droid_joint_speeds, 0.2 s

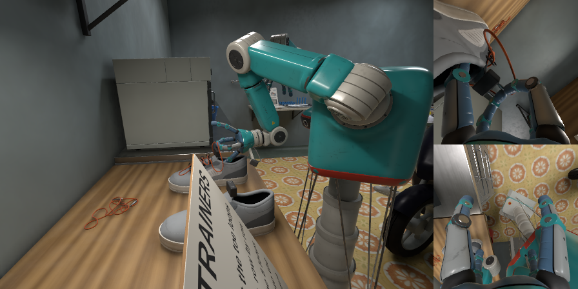R joints 104 70 -62 127 123 -98 -76, 302 -201 284, 1 0 -100, -94 34 -1, 126, tips 0 -73 123, 73 0 123, 0 72 123, -72 0 123. L joints 120 10 -131 128 -109 111 -88, 406 218 145, 77 63 -9, -63 77 0, 0, tips 0 5 111, 74 0 123, 0 -7 111, -76 0 121. Torso joints 458. Base. Camera 100 817 364, 43 -85 -30, -89 -45 -3

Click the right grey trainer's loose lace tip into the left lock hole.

[0.00, 0.00, 0.00, 0.00, 0.00, 0.00, 0.00, 0.00, 0.000, 0.000, 0.000, 0.000, 0.000, 0.000, 0.000, 0.000, 0.000, 0.000, 0.000, 0.000, -0.06, -0.04, -0.03, -0.05, -0.02, 0.00, 0.03, 1.00, 0.000, 0.000, 0.000, 0.000, 0.000, 0.000, 0.000, 0.000, 0.000, 0.000, 0.000, 0.000, 0.000, 0.000, 0.000, 0.00]
